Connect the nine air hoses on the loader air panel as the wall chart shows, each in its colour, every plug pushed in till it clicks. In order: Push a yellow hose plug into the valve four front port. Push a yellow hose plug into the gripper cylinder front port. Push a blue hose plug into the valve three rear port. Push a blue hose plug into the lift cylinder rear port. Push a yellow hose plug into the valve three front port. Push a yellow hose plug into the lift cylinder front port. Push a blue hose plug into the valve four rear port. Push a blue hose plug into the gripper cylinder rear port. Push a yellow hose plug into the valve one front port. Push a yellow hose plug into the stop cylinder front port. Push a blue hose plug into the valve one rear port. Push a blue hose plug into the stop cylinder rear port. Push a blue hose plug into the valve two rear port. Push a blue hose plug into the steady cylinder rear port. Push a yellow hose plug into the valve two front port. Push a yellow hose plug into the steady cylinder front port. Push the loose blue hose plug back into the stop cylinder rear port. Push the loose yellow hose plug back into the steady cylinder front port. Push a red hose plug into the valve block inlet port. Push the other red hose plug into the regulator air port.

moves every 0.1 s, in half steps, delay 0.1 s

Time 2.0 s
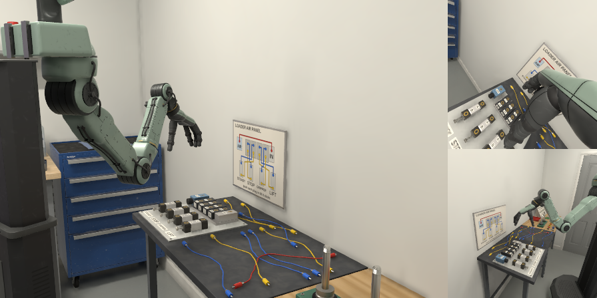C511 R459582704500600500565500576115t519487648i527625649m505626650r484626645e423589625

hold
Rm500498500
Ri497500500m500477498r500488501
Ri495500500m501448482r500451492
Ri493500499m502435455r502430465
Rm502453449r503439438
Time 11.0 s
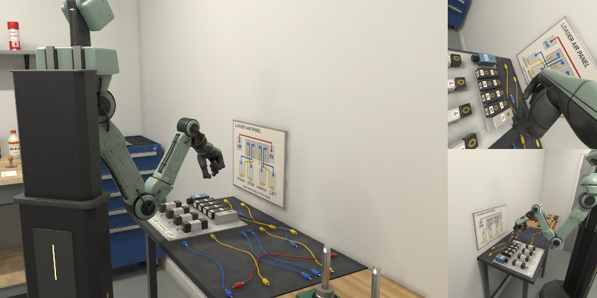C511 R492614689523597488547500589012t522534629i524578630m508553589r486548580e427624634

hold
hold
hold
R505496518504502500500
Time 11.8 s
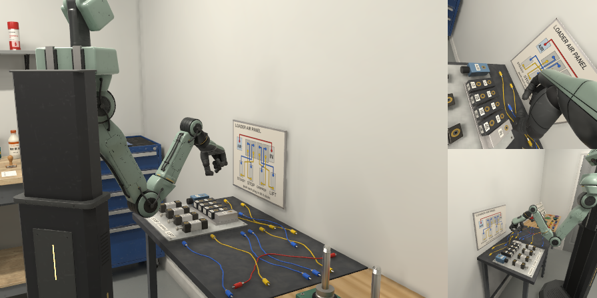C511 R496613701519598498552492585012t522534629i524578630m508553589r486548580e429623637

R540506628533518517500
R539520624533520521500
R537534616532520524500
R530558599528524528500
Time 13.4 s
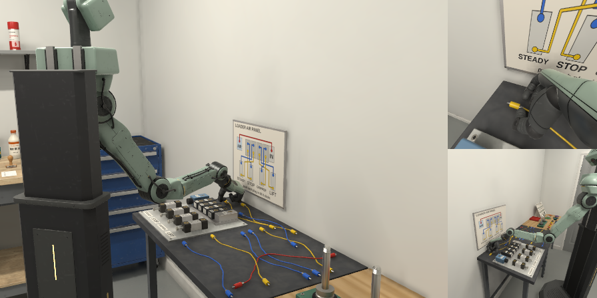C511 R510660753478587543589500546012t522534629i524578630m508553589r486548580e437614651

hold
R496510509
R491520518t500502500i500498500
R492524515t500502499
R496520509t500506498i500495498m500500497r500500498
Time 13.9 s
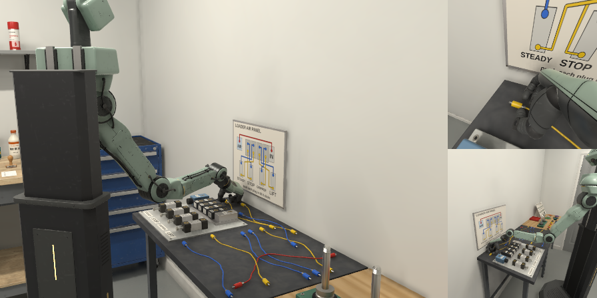C511 R509663756478587543589500546011t522535629i524578630m508553589r486548580e437613652

R497512504t500502500i500498500m500500501r501500500
Rt499503501i500496501m500500501
Ri500497501r500500501
Ri500496501
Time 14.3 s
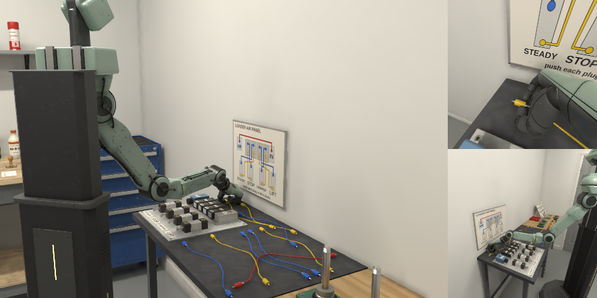C511 R509664757478587544589500546006t523538628i524574631m508552590r487548579e437613653

Rt500502500i501495500
Rt500503500i501495500
Ri500498500
R499506498498498501500t500503498i501496497m500500499r500500499
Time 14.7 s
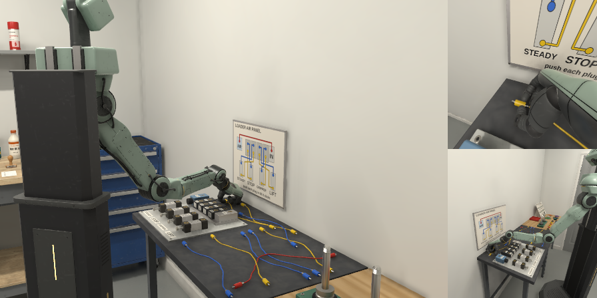C511 R509664757478587544589500546002t523540628i525569631m508552590r487548580e437613653

Rt500509496i501491495m500499496r500500496
Rt501513493i503487492
R499494498t501512494m500500496r500500496
R500476496502500499500t501513494i502487493m500500496r500500497
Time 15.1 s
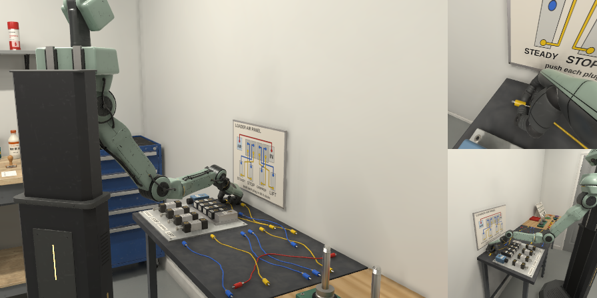C511 R508664757477588543589500546000t523541627i526568630m508552586r487548576e437613653

R508444485508502494500t501510496i500491496m500500496r500500497
R514418470512502487500t501505498i500495498m500500496r500501497
R519400454516502483500t501506498i501494498m500500496r500501497
R526390442520502481500t501508496i501492496m500500496r500501497
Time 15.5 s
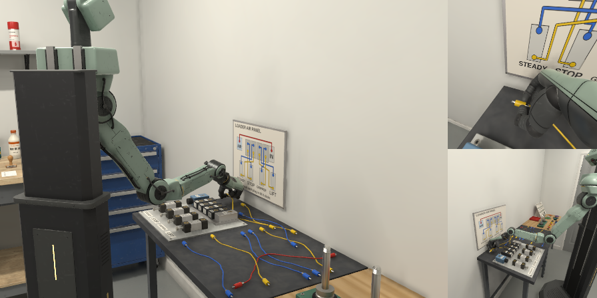C511 R511650752484586549589491545000t522541628i525568630m508552581r487549572e433618646

R533382432520502478500t501510495i501490495m500500496r500501497
R537378423519504477500t502512495i502489494m500501497r500501497
R540384412517506476500t502513494i502488493r500501498
R547392402515508477500t502514494m500502499r500502498
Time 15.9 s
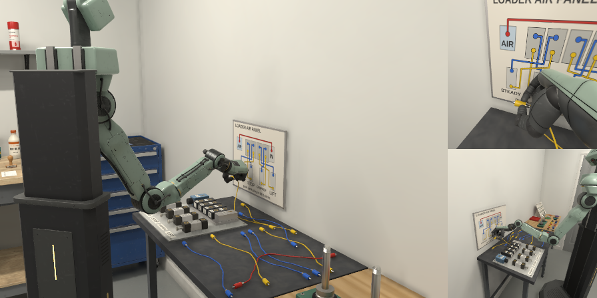C511 R519624736501579561587469539000t522541628i525568630m508553577r487550568e431622636

R550402396511508478500
R554408390510510479500
R555412387507512478500
R555416387505514479500
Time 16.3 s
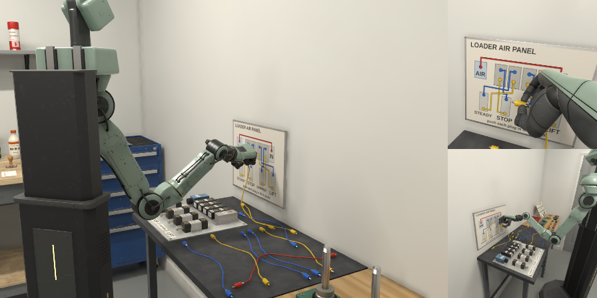C511 R531602713519572567582452529000t522542628i524568630m508554576r487552567e434623628

R554422390503514480500
R551432393500512482500
R546436405498510483500
R539432422498506483500t502512494i502488494
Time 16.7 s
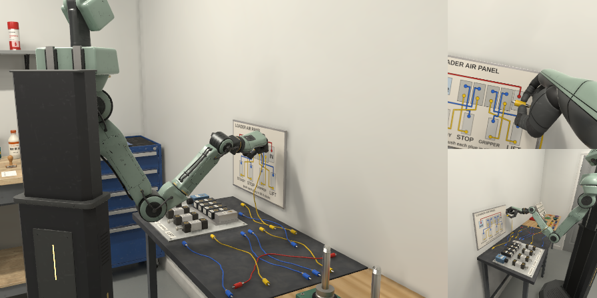C511 R542587691533568566578441521000t522542628i524568630m508554576r487552567e438622623

R526428446498502483500t502511495i502490495
R514424470499498480500t501507497i501494497m500500499
R507426487499496480500t501505498i501495498
R501428497498496483500
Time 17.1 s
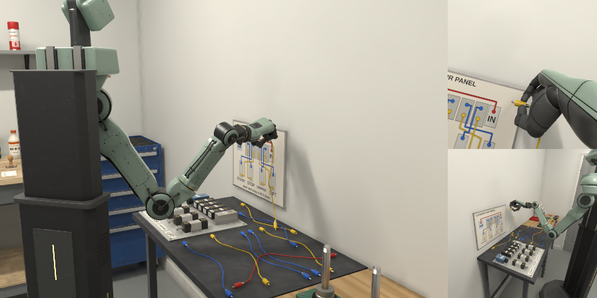C511 R549568678545562565567429521001t522541628i524568630m508554575r487552567e448617620

R500444500497496486500
R500464500497496490500t501506497m500500501
R500482500500498496500
hold
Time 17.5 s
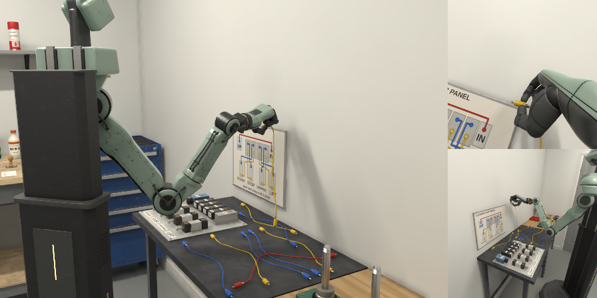C511 R549558678548559565560424525001t523541628i524568631m508554575r487552567e452614620

hold
Ri501494497
hold
hold
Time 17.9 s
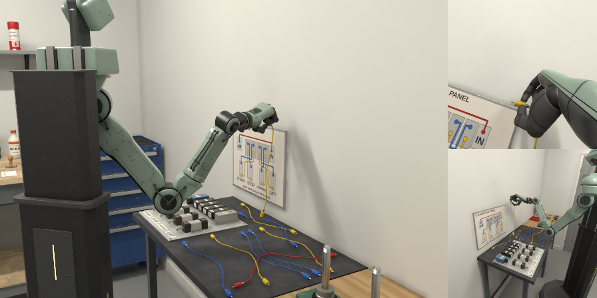C511 R549557678548559565560424524001t523541628i524568631m508554576r487552567e452614620

hold
hold
hold
hold
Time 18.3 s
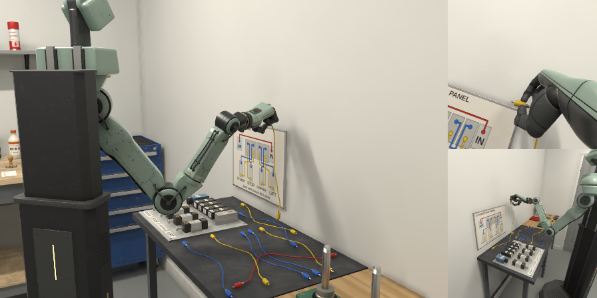C511 R549557678548559565560424524001t523541628i524568631m508554576r487552567e452614620

hold
hold
hold
hold
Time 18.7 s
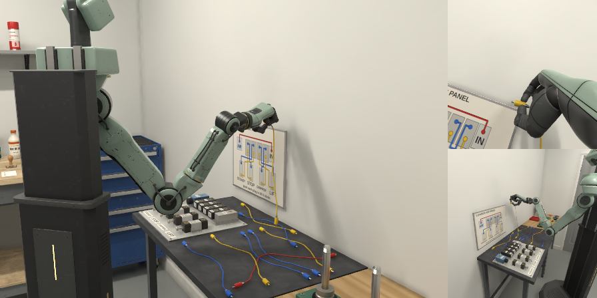C511 R549557678548559565560424524001t523541628i524568631m508554576r487552567e452614620

hold
hold
hold
hold
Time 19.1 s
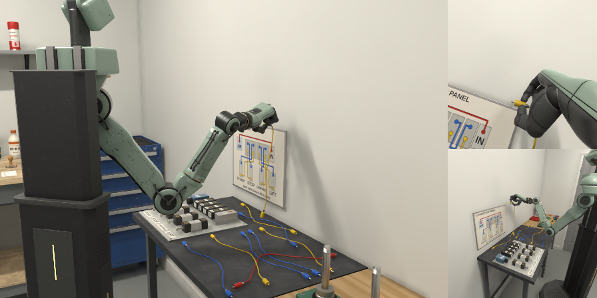C511 R549557678548559565560424524001t523541628i524568631m508554576r487552567e452614620

hold
hold
hold
hold
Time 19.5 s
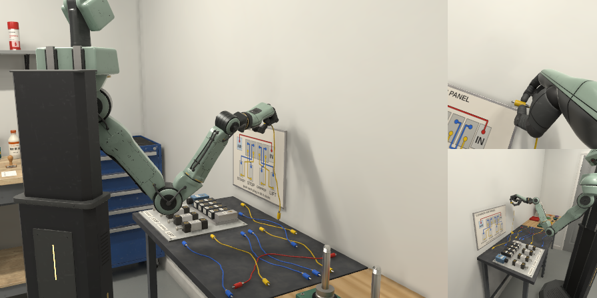C511 R549557678548559565560424524001t523541628i524568631m508554576r487552567e452614620

hold
hold
hold
hold
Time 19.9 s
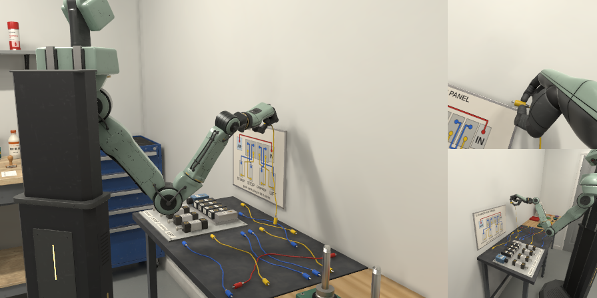C511 R549557678548559565560424524001t523541628i524568631m508554576r487552567e452614620

hold
hold
hold
hold
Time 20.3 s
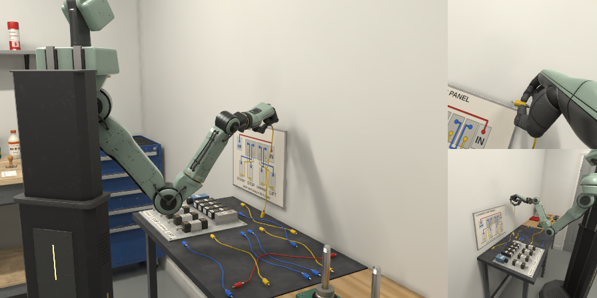C511 R549557678548559565560424524001t523541628i524568631m508554576r487552567e452614620

hold
hold
hold
hold
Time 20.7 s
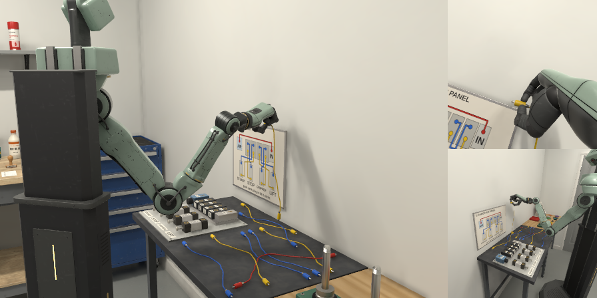C511 R549557678548559565560424524001t523541628i524568631m508554576r487552567e452614620

hold
hold
hold
hold
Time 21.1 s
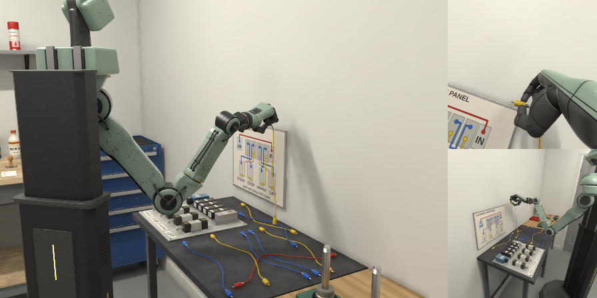C511 R549557678548559565560424524001t523541628i524568631m508554576r487552567e452614620

hold
hold
hold
hold
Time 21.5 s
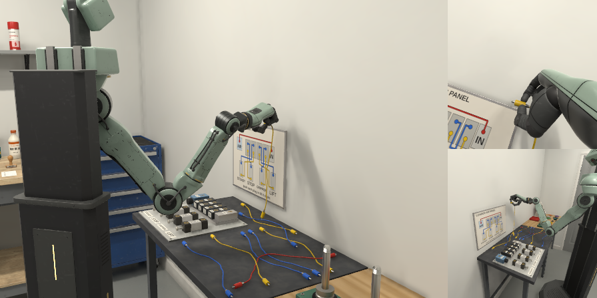C511 R549557678548559565560424524001t523541628i524568631m508554576r487552567e452614620

hold
hold
hold
hold
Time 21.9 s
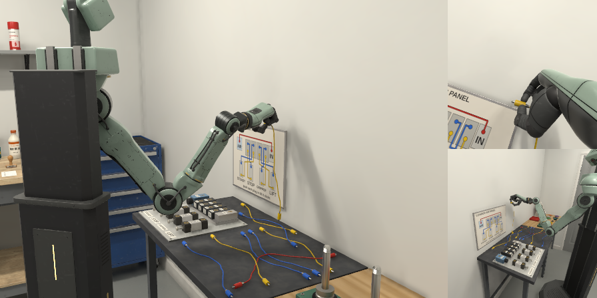C511 R549557678548559565560424524001t523541628i524568631m508554576r487552567e452614620

hold
hold
hold
hold
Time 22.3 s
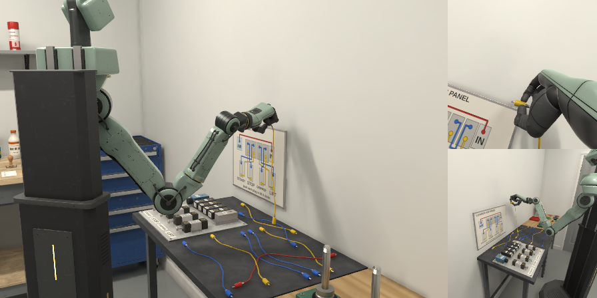C511 R549557678548559565560424524001t523541628i524568631m508554576r487552567e452614620

hold
hold
hold
hold
